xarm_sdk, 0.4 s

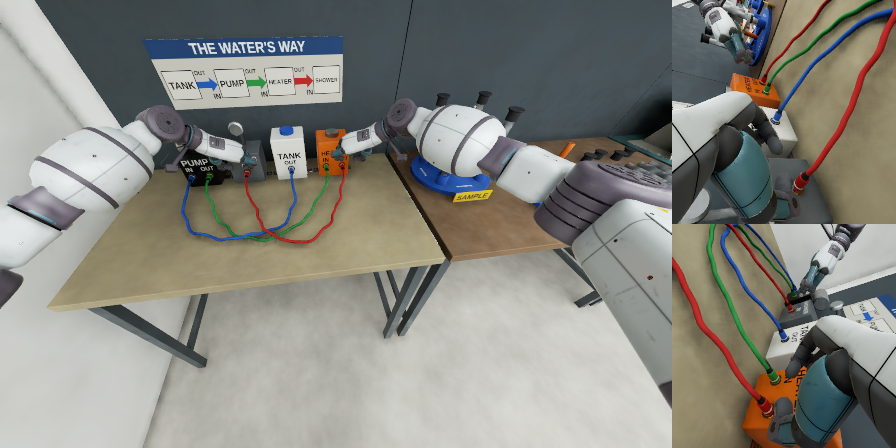R 978 13 109, 55 23 -81, -21 97 13, 16, tips 24 33 133, 25 84 135, 9 54 93. L 896 392 109, 55 13 -82, -21 98 1, 16, tips 24 -33 133, 26 -84 135, 9 -54 93. Base. Camera 233 5 534, 69 5 -72, 7 -100 0
right.set_servo_cartesian([978.3, 13.4, 109.4, 170.9, 35.3, -173.0])
right.set_gripper_position(115)
right.move_thumb(24.0, 32.7, 133.2)
right.move_index(25.4, 83.9, 135.3)
right.move_middle(8.9, 54.3, 93.1)
left.set_servo_cartesian([895.9, 391.6, 109.0, 179.5, 34.6, -168.0])
left.set_gripper_position(112)
left.move_thumb(24.0, -32.9, 133.2)
left.move_index(25.6, -83.8, 135.2)
left.move_middle(8.5, -54.1, 92.5)
base.move(0.0, 0.0, 0.0)

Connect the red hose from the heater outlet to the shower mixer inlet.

right.set_servo_cartesian([943.3, -3.7, 149.7, 170.2, 34.9, -173.3])
right.set_gripper_position(117)
right.move_thumb(24.5, 32.1, 132.7)
right.move_index(25.4, 84.2, 135.4)
right.move_middle(8.9, 54.3, 93.2)
left.set_servo_cartesian([858.4, 390.3, 149.0, 180.1, 34.5, -167.7])
left.move_thumb(24.1, -32.7, 133.6)
left.move_index(25.6, -83.7, 135.3)
left.move_middle(8.6, -54.1, 92.7)
base.move(-0.1, 0.0, 0.0)
